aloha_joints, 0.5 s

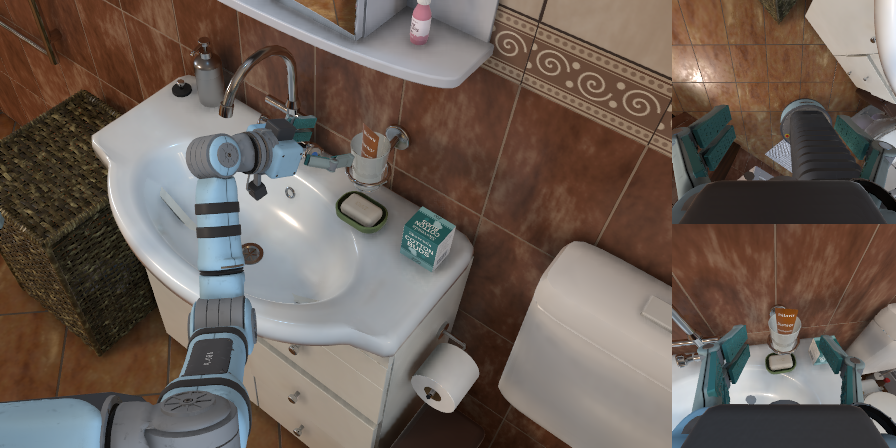R joints 49 3 82 134 85 -144, 590 -402 261, 49 -75 -44, -82 -57 4, 90. L joints 68 0 46 0 -114 0, 552 212 158, 0 0 -100, 0 -100 0, 120. Torso joints 401. Camera -225 -306 1069, 62 -9 -78, -11 -99 2
[1.193, -0.001, 0.796, -0.001, -1.991, 0.001, 1.00, 0.847, 0.048, 1.438, 2.335, 1.480, -2.509, 0.75, 0.401]

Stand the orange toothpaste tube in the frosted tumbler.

[1.189, 0.001, 0.805, 0.001, -1.994, 0.000, 1.00, 0.835, 0.010, 1.474, 2.287, 1.510, -2.523, 0.75, 0.401]
